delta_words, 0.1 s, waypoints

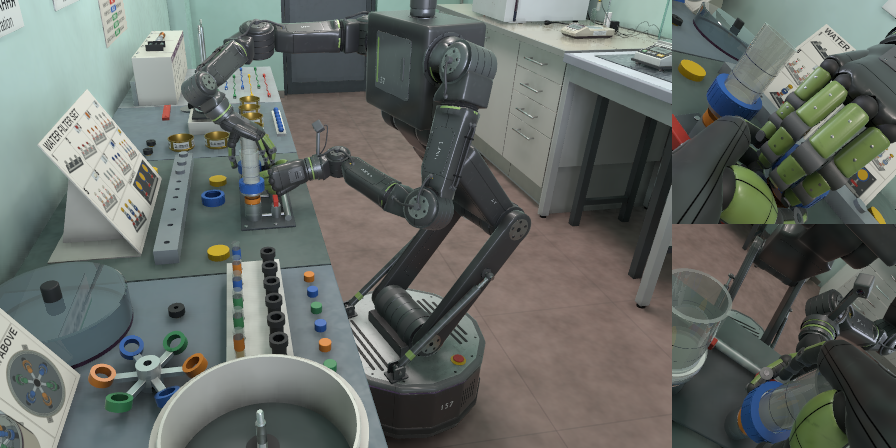R -213 521 1308, 1 100 -1, 99 -1 17, 67, tips 15 6 124, 21 88 126, 4 88 125, -12 88 122, -27 89 109. L -210 550 1308, -88 22 43, 44 -1 90, 28, tips 15 -18 125, 15 -79 126, 6 -45 63, -10 -43 56, -22 -42 51. Base. Camera 1409, 0 47 88, 100 -1 0

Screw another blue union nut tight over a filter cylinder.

R left 1 away 2 tipaway 1 ccw 38 tipleft 1t500499500i500500500m500500500r500499500l500500500 L right 0 ccw 1 close 15t501483497i502518497m500500500r500500500l500500500 B500500500
